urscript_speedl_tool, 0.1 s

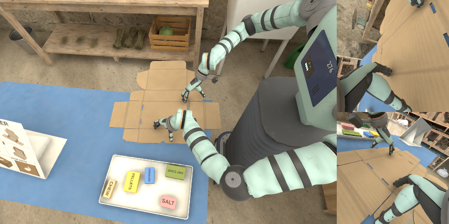R 80 793 517, 17 94 -28, -97 12 -20, 81, tips 13 -10 103, 18 89 104, 5 93 105. L -75 798 332, -19 93 -32, 68 -11 -72, 81, tips 13 10 103, 18 -92 103, 3 -90 105. Base. Camera 1616, -6 87 49, 100 7 0

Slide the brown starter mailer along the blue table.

speedl(in_tool([-0.062, -0.049, -0.004, 0.00, 0.00, 0.00]), a=5) # right
rq_move(0) # right
set_thumb([0.000, 0.000, 0.000]) # right
set_index([0.000, 0.000, 0.000]) # right
set_middle([-0.010, -0.016, 0.009]) # right
speedl(in_tool([0.083, 0.086, -0.022, -0.02, 0.00, 0.16]), a=5) # left
rq_move(0) # left
set_thumb([0.000, 0.000, 0.000]) # left
set_index([-0.008, 0.011, 0.005]) # left
set_middle([0.000, 0.000, 0.000]) # left
set_base([0.000, 0.000, 0.00])
